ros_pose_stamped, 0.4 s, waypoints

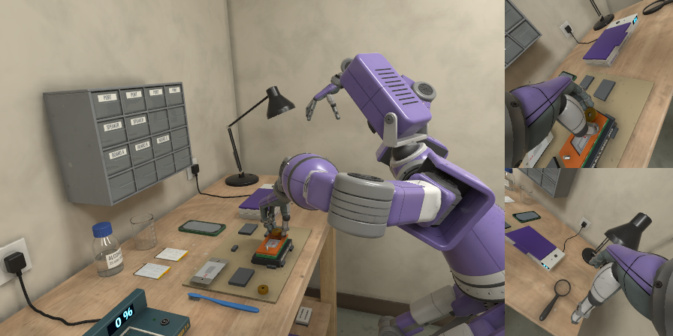R 377 -423 313, 0 0 -100, 100 0 0, 96, tips 15 -12 123, 21 106 124, 4 106 125, -13 107 122. L 463 130 66, -1 0 -100, -80 60 1, 35, tips 15 -22 124, 24 -72 125, 6 -72 125, -10 -40 66. Base. Camera 248 986 497, 30 -92 -26, -96 -29 -8
right_pose: {position: {x: 0.3768, y: -0.4230, z: 0.3128}, orientation: {x: -0.707, y: -0.707, z: 0.000, w: 0.000}}
right_gripper: {position: 0.0960}
right_thumb: {thumb_x: 0.0149, thumb_y: -0.0120, thumb_z: 0.1231}
right_index: {index_x: 0.0211, index_y: 0.1056, index_z: 0.1242}
right_middle: {middle_x: 0.0039, middle_y: 0.1063, middle_z: 0.1253}
right_ring: {ring_x: -0.0126, ring_y: 0.1067, ring_z: 0.1216}
left_pose: {position: {x: 0.4625, y: 0.1297, z: 0.0663}, orientation: {x: 0.449, y: -0.893, z: -0.003, w: 0.002}}
left_gripper: {position: 0.0353}
left_thumb: {thumb_x: 0.0151, thumb_y: -0.0217, thumb_z: 0.1244}
left_index: {index_x: 0.0242, index_y: -0.0717, index_z: 0.1255}
left_middle: {middle_x: 0.0064, middle_y: -0.0722, middle_z: 0.1249}
left_ring: {ring_x: -0.0098, ring_y: -0.0399, ring_z: 0.0658}
base: {forward: 0.0000, left: 0.0000, turn_left: 0.000}

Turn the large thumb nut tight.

right_pose: {position: {x: 0.3769, y: -0.4231, z: 0.3127}, orientation: {x: -0.707, y: -0.707, z: 0.000, w: 0.000}}
left_pose: {position: {x: 0.4644, y: 0.1296, z: 0.0662}, orientation: {x: 0.771, y: -0.637, z: -0.001, w: 0.001}}
left_thumb: {thumb_x: 0.0144, thumb_y: -0.0215, thumb_z: 0.1244}
left_index: {index_x: 0.0241, index_y: -0.0715, index_z: 0.1255}
left_middle: {middle_x: 0.0063, middle_y: -0.0714, middle_z: 0.1251}
left_ring: {ring_x: -0.0099, ring_y: -0.0400, ring_z: 0.0653}
base: {forward: 0.0000, left: 0.0002, turn_left: 0.000}
